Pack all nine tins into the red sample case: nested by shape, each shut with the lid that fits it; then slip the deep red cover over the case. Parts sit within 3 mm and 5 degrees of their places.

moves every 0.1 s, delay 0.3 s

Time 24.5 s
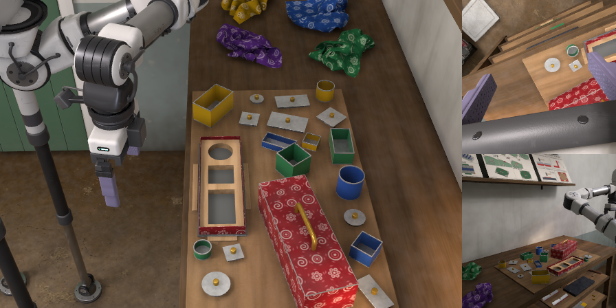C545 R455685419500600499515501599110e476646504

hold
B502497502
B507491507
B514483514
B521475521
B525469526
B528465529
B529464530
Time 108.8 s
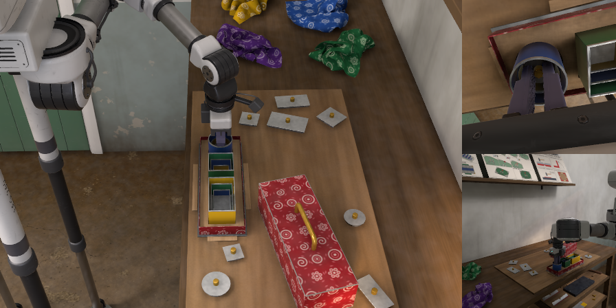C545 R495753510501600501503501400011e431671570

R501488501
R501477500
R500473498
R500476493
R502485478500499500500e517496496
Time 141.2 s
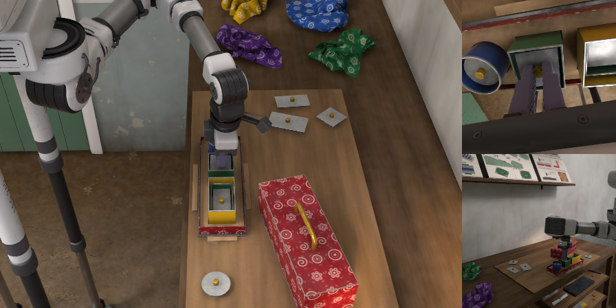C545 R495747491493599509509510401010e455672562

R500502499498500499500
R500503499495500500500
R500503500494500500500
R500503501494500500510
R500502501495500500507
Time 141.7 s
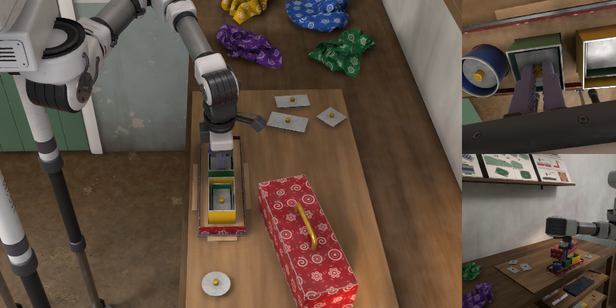C545 R495748490501600509509509401010e452672564

hold
hold
hold
hold
hold
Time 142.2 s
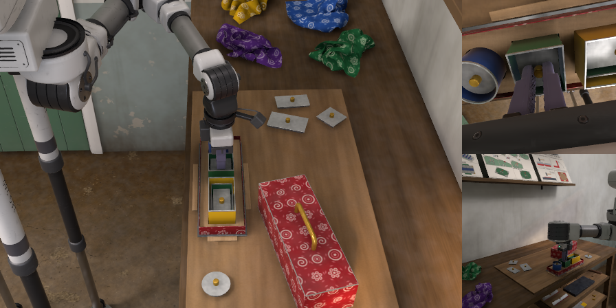C545 R495749491501600499509499400011e446676566

hold
R500485501500502500500
R502469503500504500500
R510459514501511500500
R519457527500517500506
R526464540500520500500
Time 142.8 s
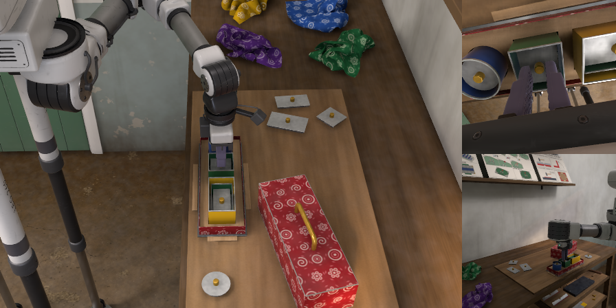C545 R495745491501600499507499400017e445675566

R531475548500520500500e486502504
R534485551500520501500
R535491553500520500500
R535496554501520500500
R535499555501520500500
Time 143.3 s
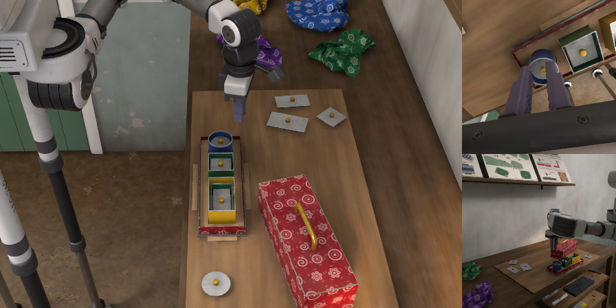C545 R507726510501600499475499403023e438668568

R535504554501521500500
R536508553501521499500
R535515553500520499500
R533521550500520499500
R528530543501519499500
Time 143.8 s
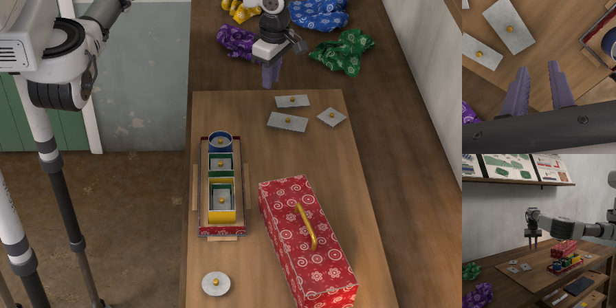C545 R526725539500600499440499420023e440671568

R522536534502517499500
R514538522501514500500
R508534512501512500500
R504526505501507499500
R502517501501503499500
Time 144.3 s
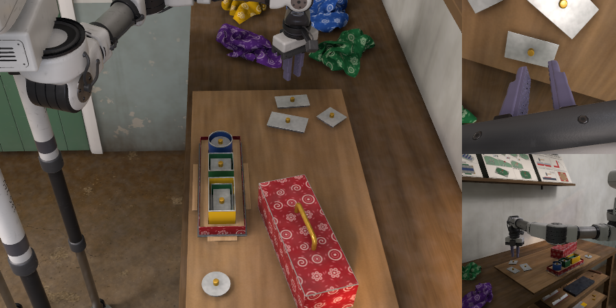C545 R540738561500600499418499443023e450679565

R500509500
hold
hold
hold
R500508500
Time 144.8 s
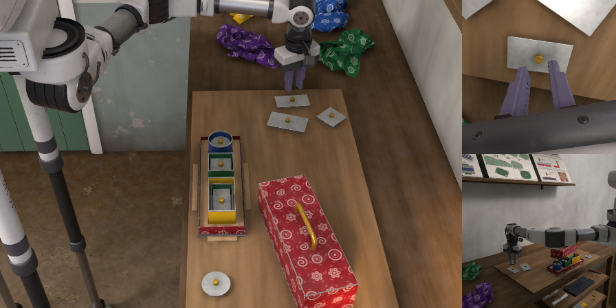C545 R542750564500600500412500453023e452685564

R500516501
R500519500
R500518500
R500513500
R500509500
R500505500
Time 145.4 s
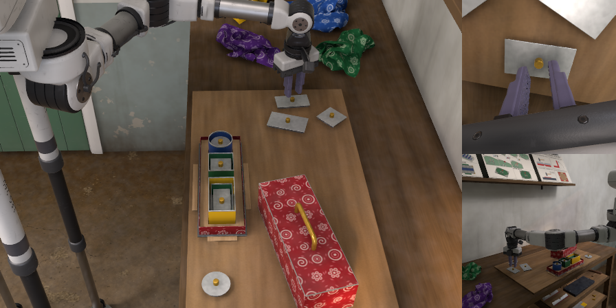C545 R542755564500600500412500453023e452688564

hold
hold
R500500500500500500477
hold
hold
hold
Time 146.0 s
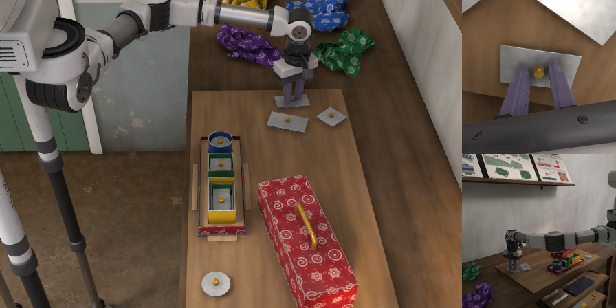C545 R542759564500600500412500453023e453690564

hold
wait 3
R500486500
R499472498500497500500
R494461487500489501500
R488458474499482502500
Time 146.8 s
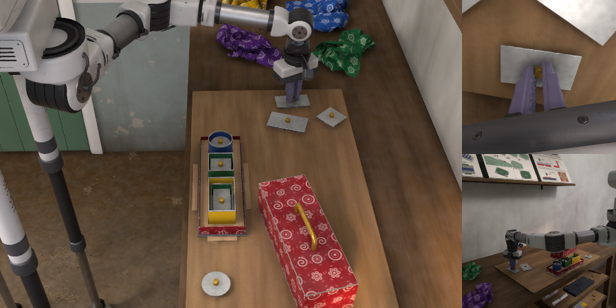C545 R542760564500600500412500453010e453690564

R481468461499479502500
R476480452499478502500e486491505
R475490447499478502500e489499504
R474496445499477502500e494498502
R474500444500477502500e497498501
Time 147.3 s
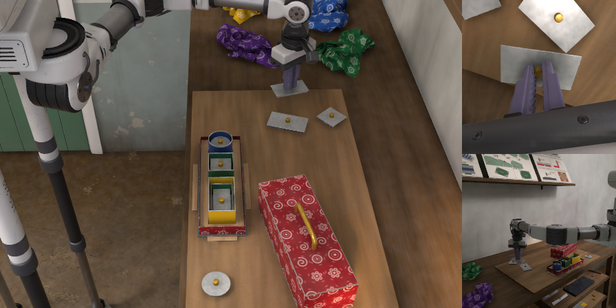C545 R539742556499600500422499437010e449680565

R473501445500477503500
R474500445499477503500
R474501445500478502500
R474501445500478502500
R474500444500477503500
